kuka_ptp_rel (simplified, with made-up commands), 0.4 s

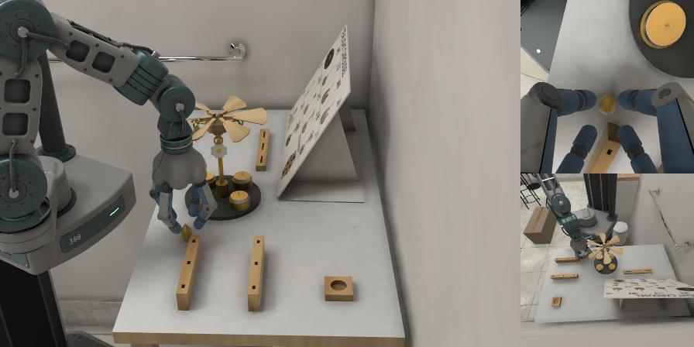R joints 46 -103 8 127 0 45 52, 337 129 56, 0 0 -100, 100 9 0, 42, tips 0 -30 158, 30 0 158, 0 31 158, -30 0 158. Torso joints 578. Base. Camera 1058 -693 803, -47 72 -52, 85 53 -3

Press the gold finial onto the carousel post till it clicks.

PTP_REL {A1 3.63, A2 -3.13, A3 5.36, A4 -1.11, A5 0.03, A6 -4.29, A7 -0.52}
GRIP(41.3)
